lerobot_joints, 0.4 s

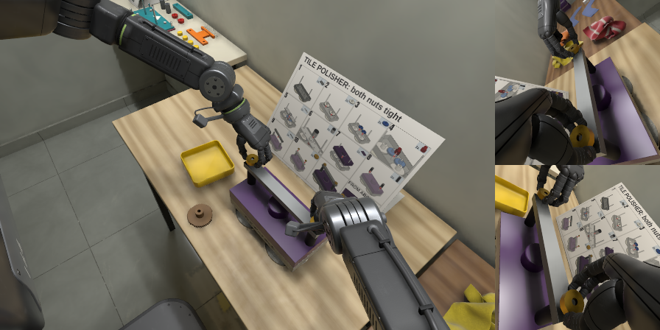R joints 55 41 -89 95 48 -36 21, 501 -99 173, -1 -1 -100, 70 71 -2, 22, tips 9 24 104, 21 58 105, 4 58 105, -8 34 50, -18 34 45. L joints 63 42 -97 87 88 -32 -31, 498 115 171, 0 2 -100, -36 93 2, 22, tips 14 -22 104, 20 -57 105, 5 -57 105, -8 -34 50, -17 -33 45. Torso joints 941. Base. Camera 213 -239 724, 38 49 -79, 80 -60 0
{"right_j1.pos": 55.2, "right_j2.pos": 41.3, "right_j3.pos": -88.7, "right_j4.pos": 94.7, "right_j5.pos": 48.5, "right_j6.pos": -36.4, "right_j7.pos": 20.6, "right_grip.pos": 27, "right_thumb_x.pos": 9.3, "right_thumb_y.pos": 23.5, "right_thumb_z.pos": 103.8, "right_index_x.pos": 20.8, "right_index_y.pos": 57.8, "right_index_z.pos": 105.3, "right_middle_x.pos": 4.5, "right_middle_y.pos": 57.6, "right_middle_z.pos": 105.3, "right_ring_x.pos": -8.3, "right_ring_y.pos": 33.7, "right_ring_z.pos": 49.8, "right_little_x.pos": -17.9, "right_little_y.pos": 34.0, "right_little_z.pos": 44.7, "left_j1.pos": 62.8, "left_j2.pos": 41.5, "left_j3.pos": -97.0, "left_j4.pos": 87.1, "left_j5.pos": 88.2, "left_j6.pos": -31.7, "left_j7.pos": -31.0, "left_grip.pos": 28, "left_thumb_x.pos": 14.1, "left_thumb_y.pos": -22.0, "left_thumb_z.pos": 104.0, "left_index_x.pos": 20.4, "left_index_y.pos": -56.7, "left_index_z.pos": 104.8, "left_middle_x.pos": 4.7, "left_middle_y.pos": -57.1, "left_middle_z.pos": 105.1, "left_ring_x.pos": -7.9, "left_ring_y.pos": -33.7, "left_ring_z.pos": 49.7, "left_little_x.pos": -17.5, "left_little_y.pos": -32.8, "left_little_z.pos": 44.7, "t1.pos": 941.0, "forward.pos": 0.0, "left.pos": 0.0, "turn_left.pos": 0.0}

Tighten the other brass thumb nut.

{"right_j1.pos": 39.9, "right_j2.pos": 32.1, "right_j3.pos": -73.0, "right_j4.pos": 100.0, "right_j5.pos": 11.1, "right_j6.pos": -73.2, "right_j7.pos": 75.5, "right_grip.pos": 11, "right_thumb_x.pos": 12.9, "right_thumb_y.pos": 25.8, "right_thumb_z.pos": 103.2, "right_index_x.pos": 19.2, "right_index_y.pos": 55.3, "right_index_z.pos": 104.7, "right_middle_x.pos": 5.5, "right_middle_y.pos": 54.8, "right_middle_z.pos": 104.5, "right_ring_x.pos": -8.3, "right_ring_y.pos": 34.7, "right_ring_z.pos": 48.1, "right_little_x.pos": -17.9, "right_little_y.pos": 35.0, "right_little_z.pos": 43.4, "left_j1.pos": 62.8, "left_j2.pos": 26.7, "left_j3.pos": -90.0, "left_j4.pos": 59.3, "left_j5.pos": 114.3, "left_j6.pos": -69.4, "left_j7.pos": -101.2, "left_grip.pos": 11, "left_thumb_x.pos": 12.0, "left_thumb_y.pos": -32.7, "left_thumb_z.pos": 101.2, "left_index_x.pos": 18.7, "left_index_y.pos": -51.3, "left_index_z.pos": 103.7, "left_middle_x.pos": 5.0, "left_middle_y.pos": -50.6, "left_middle_z.pos": 103.5, "left_ring_x.pos": -8.9, "left_ring_y.pos": -34.7, "left_ring_z.pos": 48.4, "left_little_x.pos": -17.4, "left_little_y.pos": -33.7, "left_little_z.pos": 43.4, "t1.pos": 941.0, "forward.pos": -0.2, "left.pos": 0.0, "turn_left.pos": 0.0}
